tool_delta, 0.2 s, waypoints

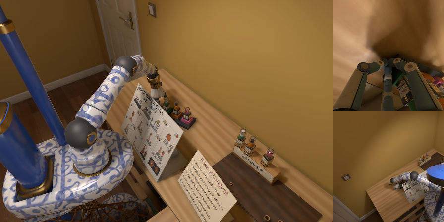R -66 959 1085, 19 98 -12, 76 -22 -62, 2, tips 0 -11 147, 8 2 146, -8 3 146. Base. Camera 978, -3 68 74, 100 4 0

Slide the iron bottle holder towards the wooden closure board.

R498527509499499501537t500501500i503533503m491530505 B500500500
